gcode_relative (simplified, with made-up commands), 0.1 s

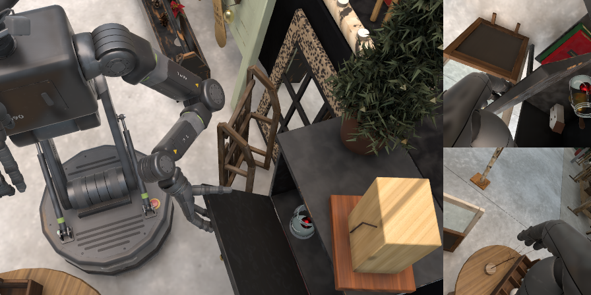R 367 41 1315, 0 0 -100, 100 0 0, 96, tips 15 -12 123, 21 106 124, 4 106 125, -13 107 122, -28 104 102. L 367 380 806, 36 89 -28, -29 39 87, 96, tips 15 12 123, 21 -108 124, 4 -110 125, -12 -109 121, -29 -101 104. Camera 773 258 1938, -45 14 -88, 31 95 -1

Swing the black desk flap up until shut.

T2 G91 G1 X0.0 Y18.2 Z12.1 A-0.1 B0.2 C-0.6 S96.0
T2 M100 (little) 0.1 -1.4 -0.8
